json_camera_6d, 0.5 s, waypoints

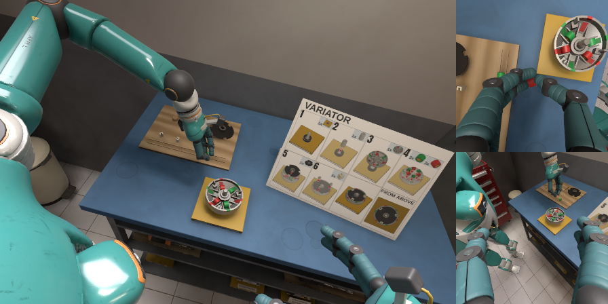R 104 162 355, -63 -21 74, 76 -37 54, 126, tips 0 -75 146, 12 74 147, -12 74 147. L -61 4 748, 22 66 72, -10 75 -66, 2, tips 0 12 145, 12 -2 144, -12 -12 147. Base. Camera 687, 14 -65 -75
{"right": {"position": [0.104, 0.162, 0.355], "rotation": [-0.163, -0.902, -0.399, 0.757, -0.374, 0.536], "gripper": 0.126, "thumb": [0.000, -0.075, 0.146], "index": [0.012, 0.074, 0.147], "middle": [-0.012, 0.074, 0.147]}, "left": {"position": [-0.061, 0.004, 0.748], "rotation": [0.970, -0.070, -0.231, -0.102, 0.747, -0.656], "gripper": 0.002, "thumb": [0.000, 0.012, 0.145], "index": [0.012, -0.002, 0.144], "middle": [-0.012, -0.012, 0.147]}, "base": [0.000, 0.000, 0.000]}

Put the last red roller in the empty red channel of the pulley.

{"right": {"position": [0.104, 0.162, 0.355], "rotation": [-0.163, -0.902, -0.400, 0.757, -0.374, 0.536], "gripper": 0.126, "thumb": [0.000, -0.075, 0.146], "index": [0.012, 0.074, 0.147], "middle": [-0.012, 0.074, 0.147]}, "left": {"position": [0.008, 0.073, 0.696], "rotation": [0.801, 0.171, -0.574, -0.561, 0.549, -0.620], "gripper": 0.000, "thumb": [0.000, 0.006, 0.143], "index": [0.012, -0.003, 0.144], "middle": [-0.012, -0.001, 0.143]}, "base": [0.000, 0.000, 0.000]}
